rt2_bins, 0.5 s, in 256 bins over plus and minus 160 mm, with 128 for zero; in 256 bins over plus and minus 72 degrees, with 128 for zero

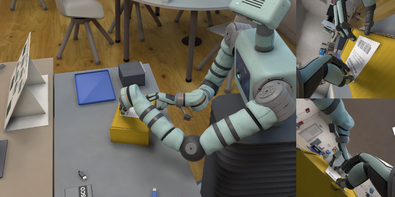R 462 -34 105, 76 -9 -64, 63 -11 77, 24, tips 13 18 104, 17 55 105, 3 55 105. L 572 -34 91, 37 -11 -92, 13 99 -6, 12, tips 15 -29 104, 18 -54 105, 4 -54 105. Base. Camera 536 1090 1025, -5 -79 -61, -100 6 0

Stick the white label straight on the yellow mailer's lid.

0 81 134 135 128 128 128 198 128 133 128 128 128 128 128 128 128 128 128 128 128 128 128 190 126 131 129 128 129 128 128 128 128 128 128 128
